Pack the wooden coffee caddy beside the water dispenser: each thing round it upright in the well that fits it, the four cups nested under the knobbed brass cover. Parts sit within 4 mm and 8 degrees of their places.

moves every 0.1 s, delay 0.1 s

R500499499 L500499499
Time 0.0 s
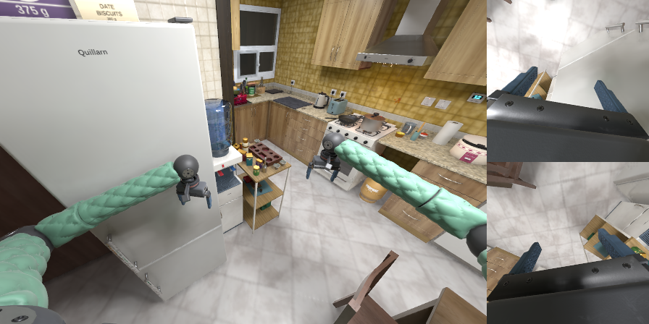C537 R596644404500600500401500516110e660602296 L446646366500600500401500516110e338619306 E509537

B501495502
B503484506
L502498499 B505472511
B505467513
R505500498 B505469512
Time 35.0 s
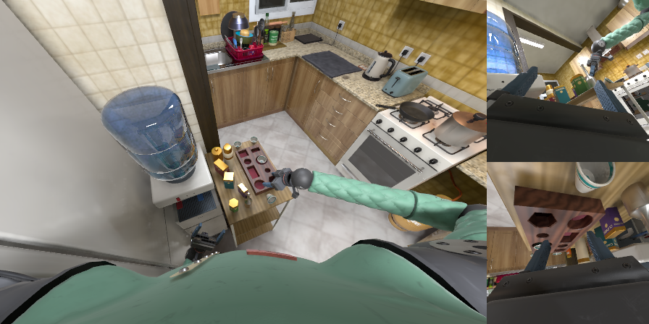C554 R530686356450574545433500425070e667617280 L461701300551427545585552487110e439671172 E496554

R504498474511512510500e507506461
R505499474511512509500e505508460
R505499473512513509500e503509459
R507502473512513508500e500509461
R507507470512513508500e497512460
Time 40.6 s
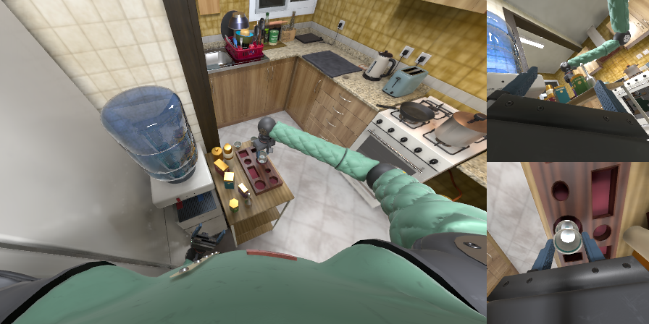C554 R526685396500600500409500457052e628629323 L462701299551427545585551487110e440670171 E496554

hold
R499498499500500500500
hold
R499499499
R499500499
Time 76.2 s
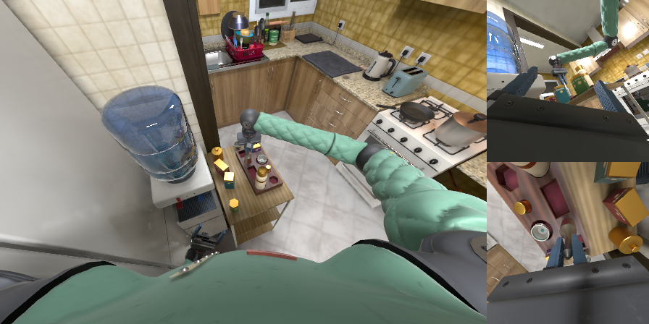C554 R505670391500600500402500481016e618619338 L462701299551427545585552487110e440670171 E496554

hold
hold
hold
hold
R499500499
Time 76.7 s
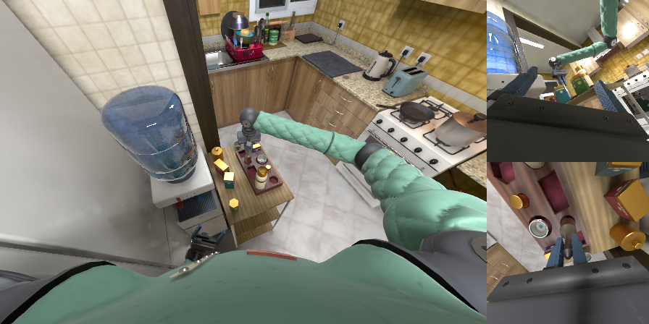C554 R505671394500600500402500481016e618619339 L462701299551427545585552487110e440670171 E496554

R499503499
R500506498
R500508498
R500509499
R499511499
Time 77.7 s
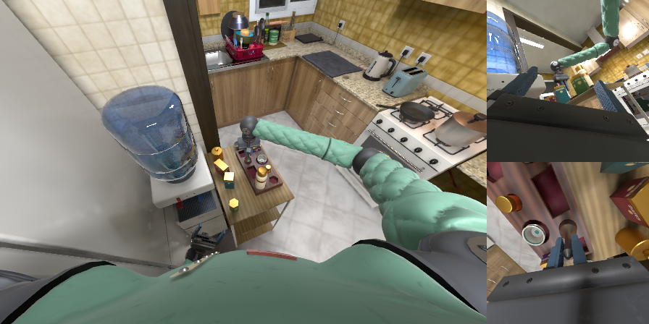C554 R505682393500600500402500481016e617623337 L462701299551427545585552487110e440670171 E496554

R500499499
hold
R499499499
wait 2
R499492499
R499484499
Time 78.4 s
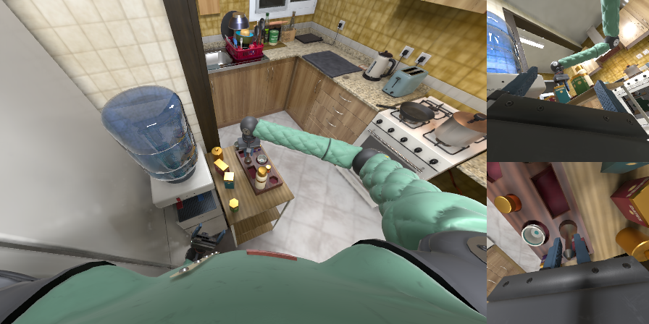C554 R505682393500600500402500481024e617624336 L462701299551427545585552487110e440670171 E496554

R499470500
R498460502e500484511
R494462510
R490473520500500499540
R485496529500500499540
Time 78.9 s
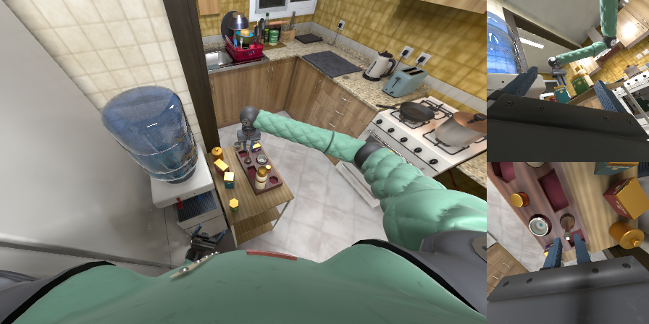C554 R504668396500600501402500481024e617618341 L462701300551427545585552487110e440670171 E496554

R482514537500500500540
R481528539500500500520
R482533538
R482536538
R483535537e462505511
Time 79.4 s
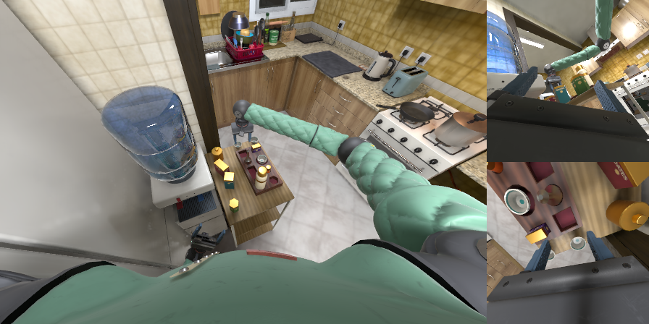C554 R496675414500600499402500481070e602619347 L462701299551427545585551487110e441670171 E496554

R485533532e464504510
R488528526e468504507
R492519516e478504503
R496511507
hold
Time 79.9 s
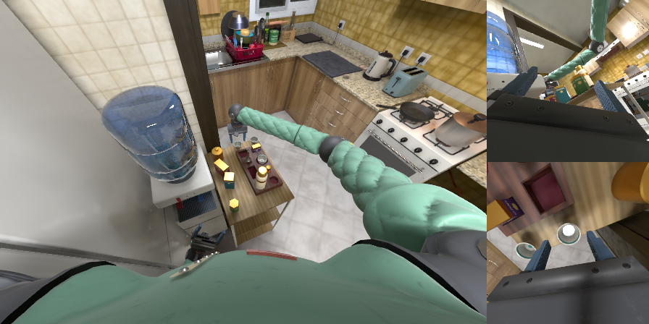C554 R489691429500600499402500482070e587621351 L462701299551427545585551487110e441670170 E496554

hold
hold
hold
hold
R501499500
hold
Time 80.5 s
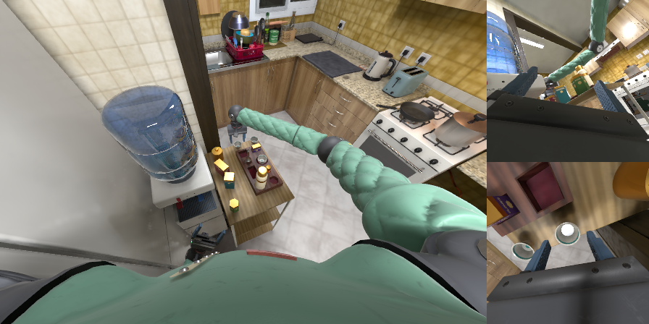C554 R489693429500600500402500481070e586622351 L462701299551427545585551487110e441670171 E496554

hold
hold
R500502499
R500507499
R500513498
R500516499
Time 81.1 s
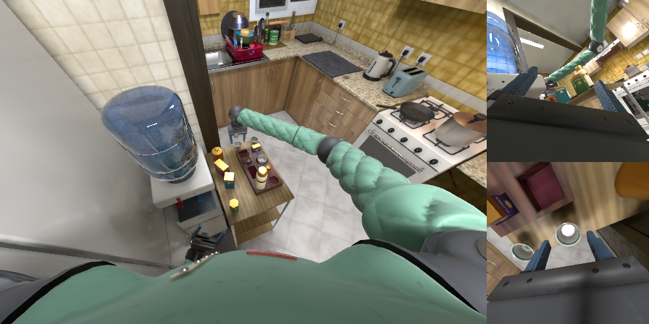C554 R489694430500600500402500481070e586622350 L462701299551427545585551487110e441670171 E496554

R500514499
R500507499
R500502499
hold
hold
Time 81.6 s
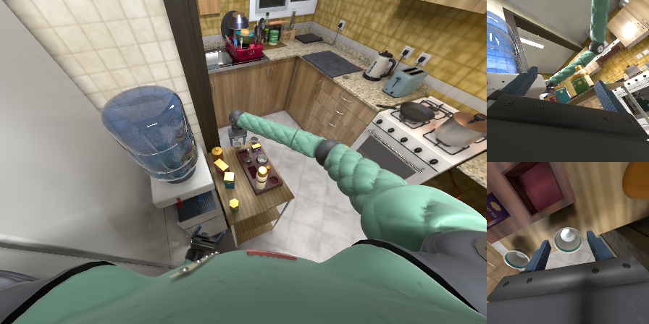C554 R489700430500600500402500481070e584624349 L462701299551427545585551487110e441670171 E496554

R500498499500500500460
R500498499500500500460
R500498499500500500460
R500498499500500500460
R500499499500500500490
R500498499500500500490
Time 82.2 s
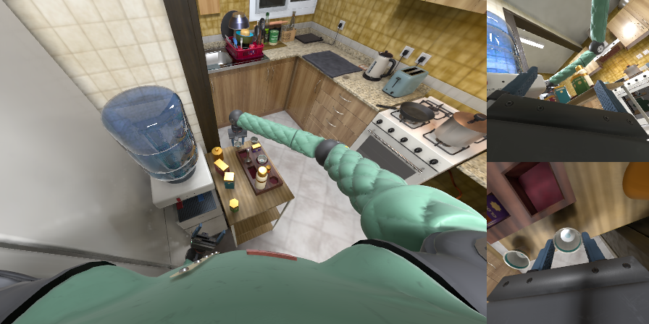C554 R489700430500600500402500481052e584624349 L462701299551427545585551487110e441670171 E496554

R500498499500500500490
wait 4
R500493499
R501486498
R505473494
R511464489e520489502
R518460483e529487500
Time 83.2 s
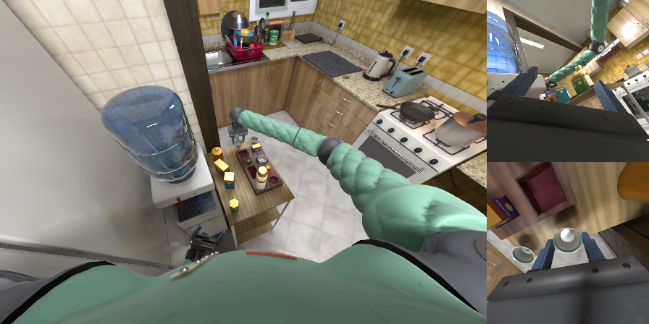C554 R491693428500600500402500481052e587623349 L462701299551427545585551487110e441670170 E496554

R524461478
R530468473
R533478469
R536488466
R539495464500500500500
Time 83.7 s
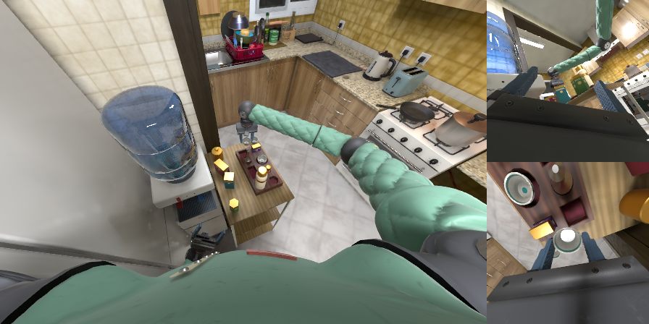C554 R505678416500600500402500481052e606618346 L462701299551427545585552487110e440670171 E496554

R540501463e544499475
R539505464e541498475
R532509470e532499478
R524511476
R513510486
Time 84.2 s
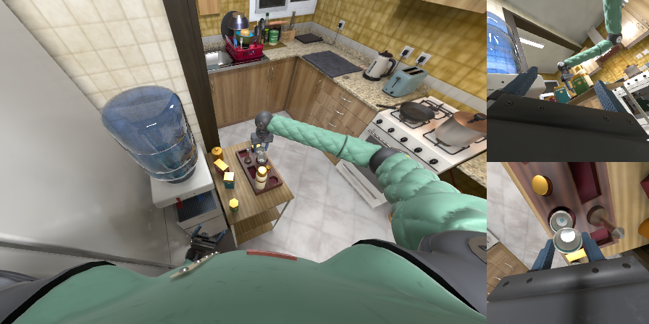C554 R523680399500600501402500481052e628618333 L462701300551427545585552487110e440670171 E496554

R505506493
R501502497
hold
hold
hold
hold
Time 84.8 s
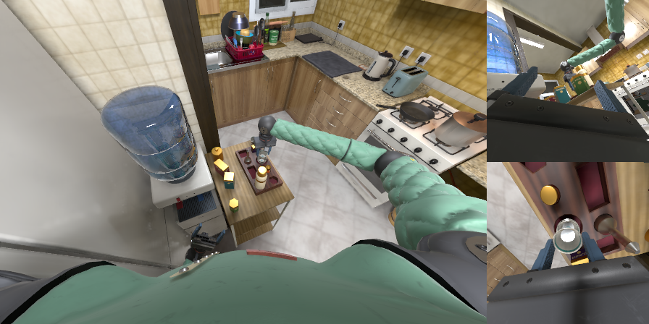C554 R526683396500600500402500481052e632619329 L462701299551427545585552487110e440670171 E496554

hold
R498498499
hold
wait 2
R499500499
R499502499
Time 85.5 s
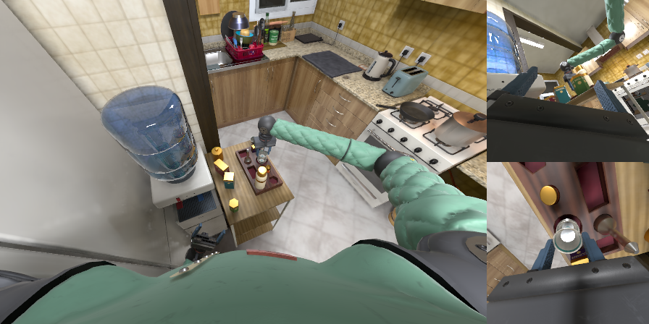C554 R526683396500600500402500481052e632619329 L462701300551427545585552487110e440670171 E496554

R499505499
R499507499
R499509499
R499509499
R499510499
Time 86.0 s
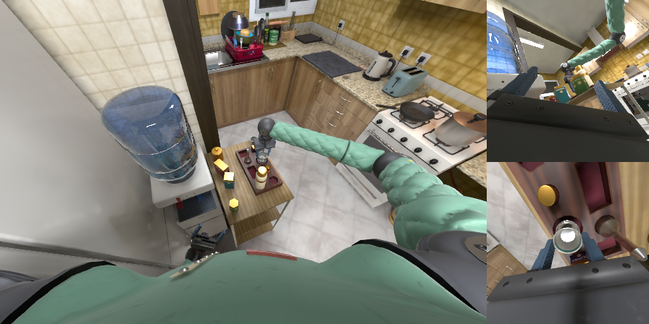C554 R526687396500600500402500481052e631620329 L462701300551427545585552487110e440670171 E496554

R499510499
R499507499
R499504499500500500510
R499501499500500500509
hold
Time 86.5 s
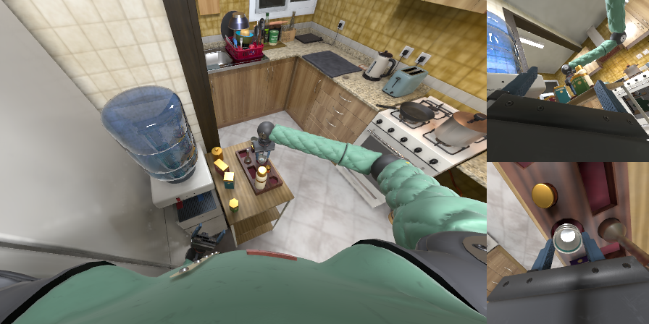C554 R526692396500600500402500482052e630622328 L462701300551427545585552487110e440670171 E496554

hold
hold
hold
R499494500
R498489503
R496483513
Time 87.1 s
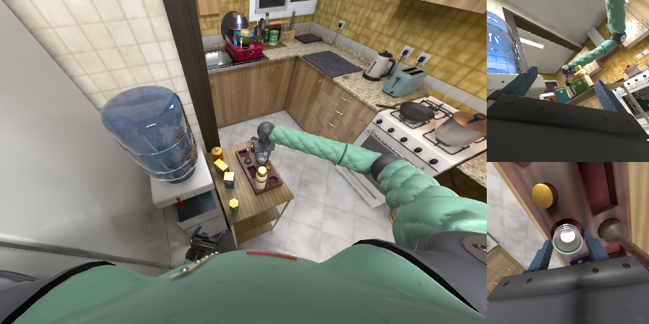C554 R525692396500600500402500481061e630622328 L462701300551427545585552487110e440670171 E496554

R494481523500500500509
R491484536e480492521
R490490545e474492525
R488496550e468494526
R489500548
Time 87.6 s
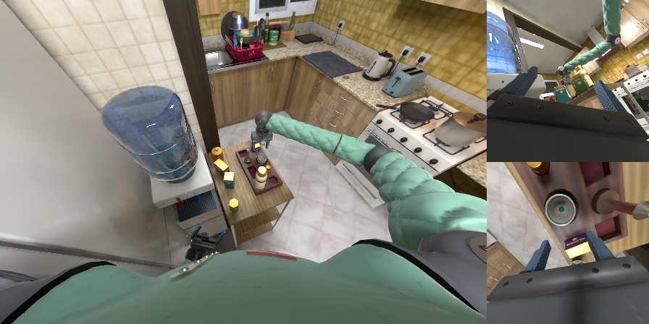C554 R522685411500600500402500482070e623618336 L462701300551427545585552487110e440670171 E496554

R488504549
R489510547
R490513540
R493513529
R496510517
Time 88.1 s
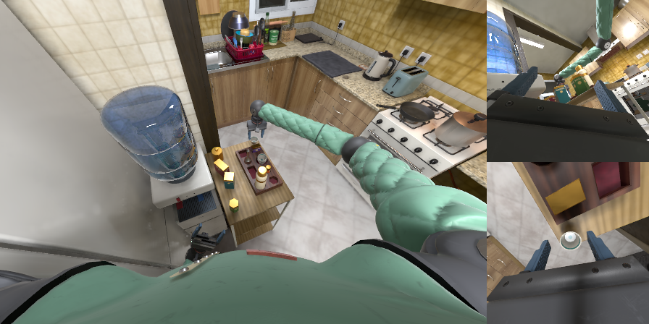C554 R518688433500600499402500481070e605618346 L462701299551427545585552487110e440670171 E496554

R498506507
R500502501
hold
hold
R499502500
